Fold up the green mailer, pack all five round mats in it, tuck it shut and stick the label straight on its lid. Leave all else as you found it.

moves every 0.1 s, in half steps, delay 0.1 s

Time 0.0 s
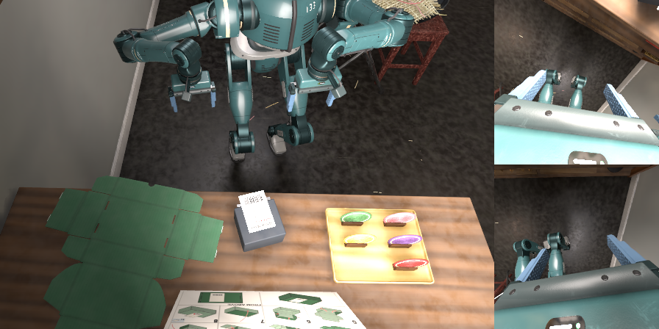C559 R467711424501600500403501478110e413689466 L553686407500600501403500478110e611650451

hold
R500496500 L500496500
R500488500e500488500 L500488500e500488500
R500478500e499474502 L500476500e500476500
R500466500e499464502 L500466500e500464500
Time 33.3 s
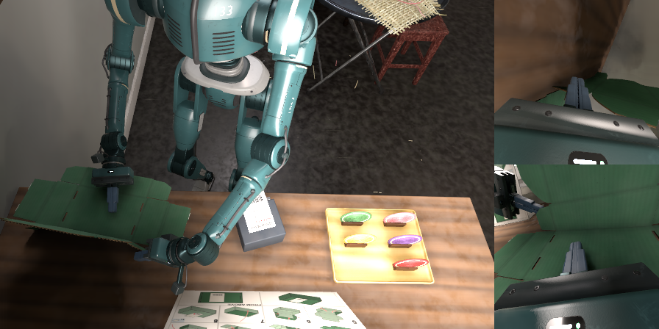C559 R411734340510523403401501490000e400704466 L437726308414550506450413501000e522684367

L460492519504510530500
L460496519502510529500
L459500523501506521500
L460502525501504512500
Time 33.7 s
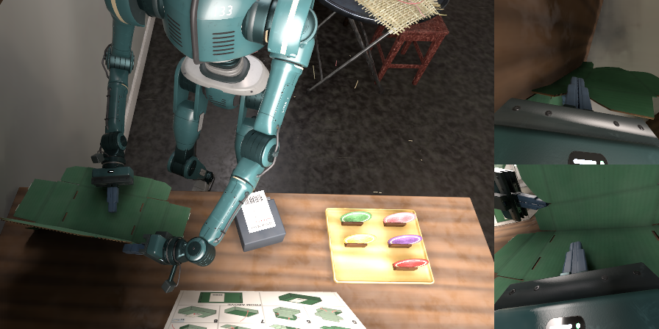C559 R411734340510523403401501490000e400704466 L430723312405530512470405503000e515682367

L463508536503512508500
L478516538503518504500
L490518535501518494500
L494522532498512481500
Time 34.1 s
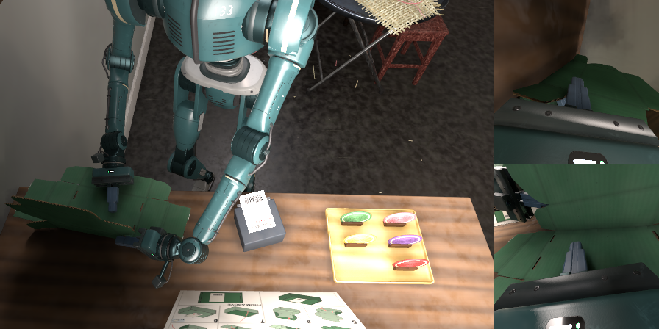C559 R411734340510523403401501490000e400704466 L425721318406525522475403505000e510678366

L491522538496508471500e538546522
L485518546493504464500e544544523
L483520545491498463500
L483522536493492464500
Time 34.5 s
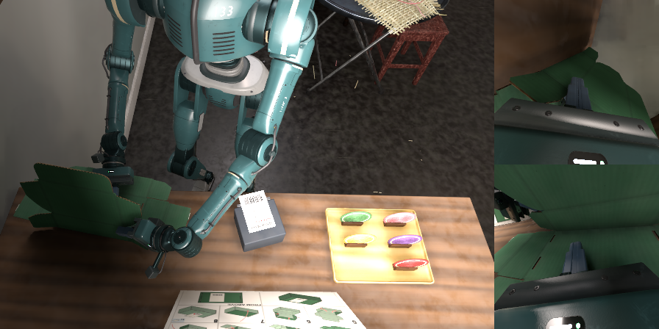C559 R411734340510523403401501490000e400705466 L424723326414545524456411511000e518687370

R499550511 L485522528493490464500
L485522522493488464500
L487526518495488464500
L488530516496490467500
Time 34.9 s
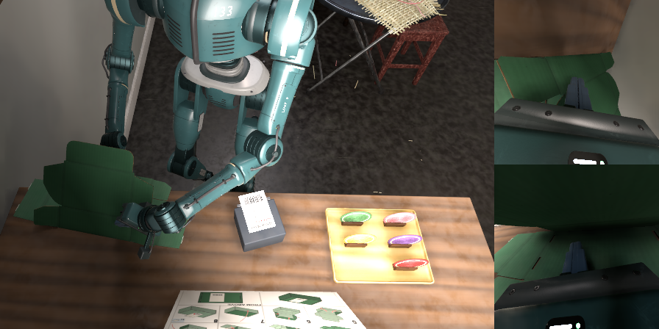C559 R411734340510523403401501490000e400705466 L421728332430570512431428511000e519687370

L491536514497492474500
L490544513500492482500
L490548511502494490500
L491550509
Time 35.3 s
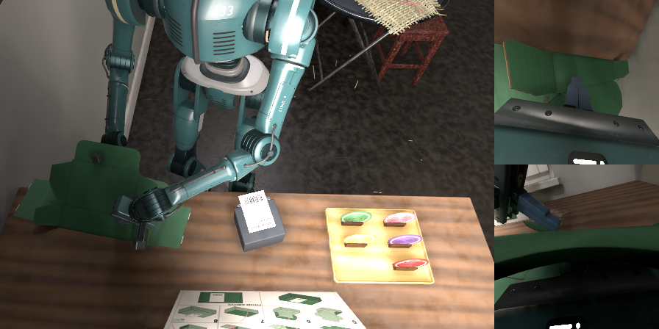C559 R412734340510523403401501490000e400704466 L421730333438578506422438508000e517685370

L493550510
hold
L494542508503500495500
hold
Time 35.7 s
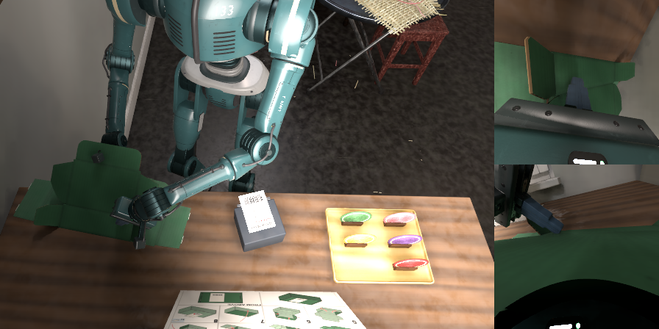C559 R412734340510523403401501490000e400705466 L420732333438578507422438508000e516686370

L495536506
hold
hold
hold
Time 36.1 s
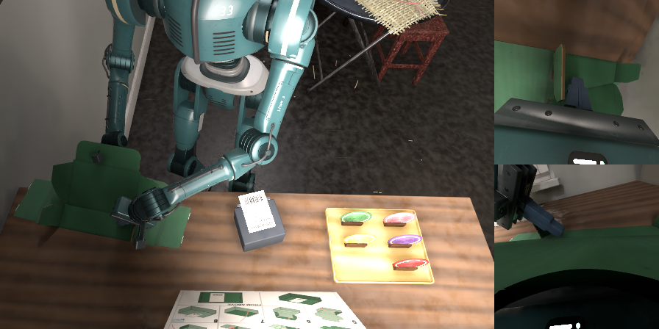C559 R412734340510522403401501490000e400705466 L420733333439579507422438508000e516686370

L496530505
hold
L496526505
L496512505
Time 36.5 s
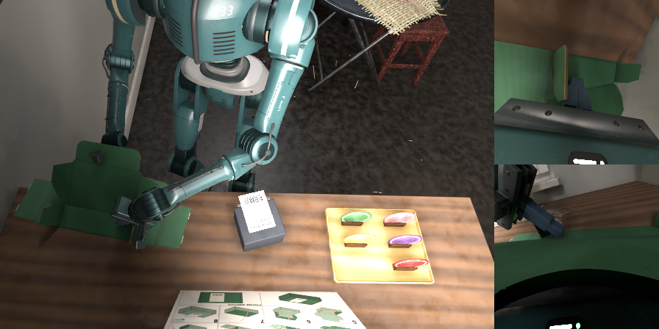C559 R412734340510522403401501490000e400705466 L420733333439579507422438508000e516686370

L496494503
L498474495
L503458484
L507454461
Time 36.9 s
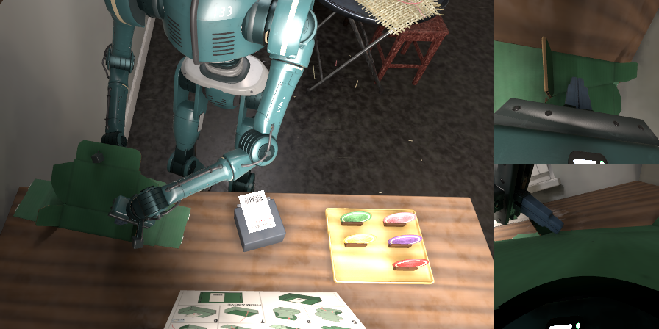C559 R411734340510522403401501490000e400705466 L420727332440579507421439508000e516684368

L510462445501498503500
L516482437502496510500
L526500435501492516500
L530508435501490521500
